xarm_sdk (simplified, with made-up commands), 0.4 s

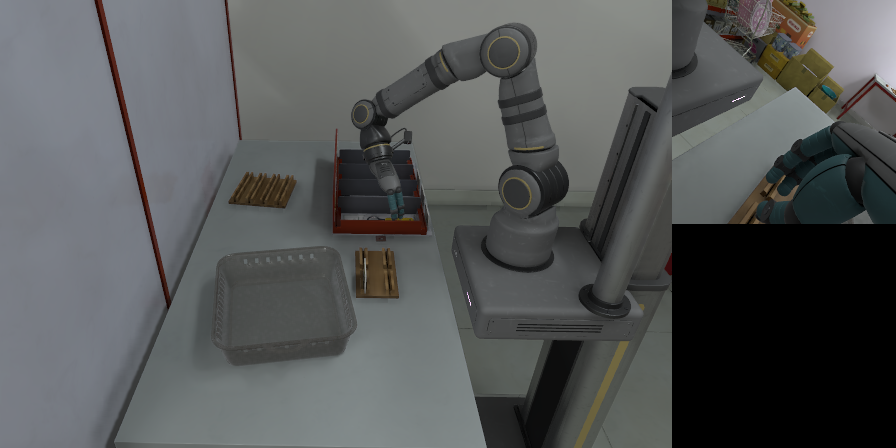R 317 -62 126, -19 3 -98, -12 99 5, 14, tips 12 26 105, 20 53 106, 5 53 105. Base. Camera 432 897 731, 1 -83 -55, -100 -2 0
arm.set_servo_cartesian([317.2, -62.3, 125.8, 176.9, -10.4, -172.7])
arm.set_gripper_position(152)
arm.move_thumb(12.5, 25.9, 104.6)
arm.move_index(20.0, 53.1, 105.6)
arm.move_middle(4.9, 52.8, 105.5)
base.move(0.0, 0.0, 0.0)

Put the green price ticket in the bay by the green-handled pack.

arm.set_servo_cartesian([347.0, -18.2, 137.7, 176.3, -5.9, -138.8])
arm.set_gripper_position(159)
arm.move_thumb(12.5, 25.1, 104.7)
arm.move_index(20.1, 53.0, 105.6)
base.move(0.1, 0.1, 0.0)
